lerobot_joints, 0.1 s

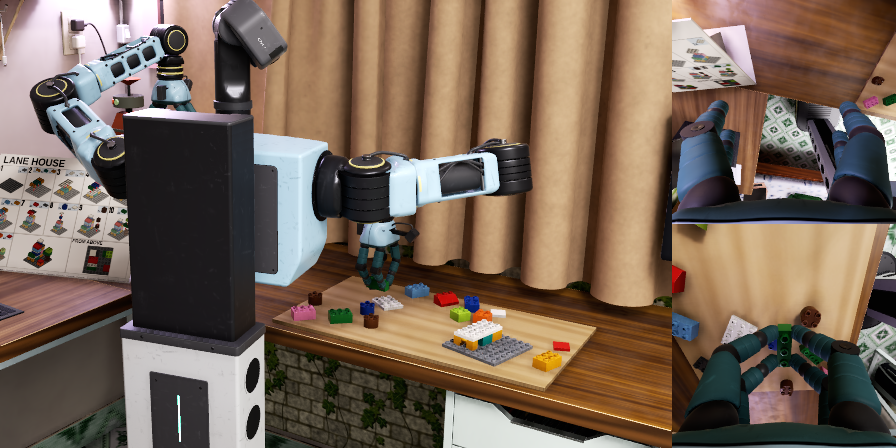R joints 97 53 -107 123 -93 77 85, 392 -168 849, 1 0 -100, -96 26 -1, 9, tips 19 -12 130, 19 14 130, -19 12 131, -19 -13 130. L joints 126 63 -99 91 107 -112 120, 452 350 1106, 0 0 -100, 0 -100 0, 112, tips 19 66 131, 19 -66 131, -19 -66 131, -19 66 131. Torso joints 631. Base. Camera -1283 -651 1453, 91 32 -27, 33 -94 1
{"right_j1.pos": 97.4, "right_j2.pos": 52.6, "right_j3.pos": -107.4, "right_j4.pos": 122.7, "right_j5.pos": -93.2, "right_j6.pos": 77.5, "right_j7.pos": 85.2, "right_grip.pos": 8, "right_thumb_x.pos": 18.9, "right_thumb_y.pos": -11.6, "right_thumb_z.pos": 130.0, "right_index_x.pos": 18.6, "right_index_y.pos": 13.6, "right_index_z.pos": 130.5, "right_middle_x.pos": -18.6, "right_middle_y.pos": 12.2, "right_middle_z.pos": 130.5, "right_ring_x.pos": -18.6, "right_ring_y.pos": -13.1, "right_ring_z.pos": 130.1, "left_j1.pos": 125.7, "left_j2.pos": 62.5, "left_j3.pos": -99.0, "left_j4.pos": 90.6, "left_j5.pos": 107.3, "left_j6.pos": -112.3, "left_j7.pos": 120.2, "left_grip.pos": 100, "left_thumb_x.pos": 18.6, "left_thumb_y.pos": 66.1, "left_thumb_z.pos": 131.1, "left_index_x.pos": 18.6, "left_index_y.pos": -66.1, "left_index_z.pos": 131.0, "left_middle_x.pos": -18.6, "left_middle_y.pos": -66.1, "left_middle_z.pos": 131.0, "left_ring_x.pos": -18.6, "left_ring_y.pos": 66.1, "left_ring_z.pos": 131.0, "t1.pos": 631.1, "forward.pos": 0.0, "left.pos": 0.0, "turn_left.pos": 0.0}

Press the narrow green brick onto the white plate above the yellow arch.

{"right_j1.pos": 100.6, "right_j2.pos": 72.9, "right_j3.pos": -109.5, "right_j4.pos": 132.4, "right_j5.pos": -94.2, "right_j6.pos": 81.0, "right_j7.pos": 79.1, "right_grip.pos": 0, "right_thumb_x.pos": 18.9, "right_thumb_y.pos": 9.5, "right_thumb_z.pos": 119.0, "right_index_x.pos": 18.6, "right_index_y.pos": -18.8, "right_index_z.pos": 110.5, "right_middle_x.pos": -18.6, "right_middle_y.pos": -19.3, "right_middle_z.pos": 110.6, "right_ring_x.pos": -18.6, "right_ring_y.pos": 18.4, "right_ring_z.pos": 111.1, "left_j1.pos": 125.6, "left_j2.pos": 62.6, "left_j3.pos": -99.1, "left_j4.pos": 90.7, "left_j5.pos": 107.2, "left_j6.pos": -112.2, "left_j7.pos": 120.2, "left_grip.pos": 100, "left_thumb_x.pos": 18.6, "left_thumb_y.pos": 66.1, "left_thumb_z.pos": 131.1, "left_index_x.pos": 18.6, "left_index_y.pos": -66.1, "left_index_z.pos": 131.0, "left_middle_x.pos": -18.6, "left_middle_y.pos": -66.1, "left_middle_z.pos": 131.0, "left_ring_x.pos": -18.6, "left_ring_y.pos": 66.1, "left_ring_z.pos": 131.0, "t1.pos": 632.0, "forward.pos": -0.1, "left.pos": -0.1, "turn_left.pos": 0.0}
